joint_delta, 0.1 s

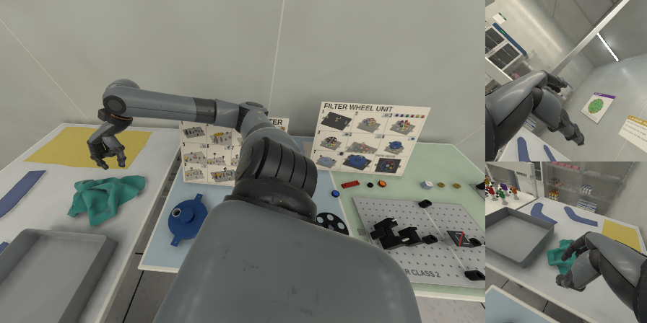R joints 27 66 -16 109 88 -69 24, 569 -241 220, -23 39 -89, 94 33 -9, 17, tips 17 23 124, 26 69 125, 6 43 75, -13 40 67. L joints -32 36 23 133 -4 10 128, 451 372 413, 68 -72 15, -61 -67 -42, 96, tips 17 13 122, 29 -106 123, 6 -107 125, -18 -107 121. Torso joints 726. Base. Head -70 50. Camera 76 -72 616, 22 -61 -77, -94 -34 0

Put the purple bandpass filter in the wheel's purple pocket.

R573594397439578524444501t500500500i500500500m500500500r500500500 L499500501501500500501500 B500500500
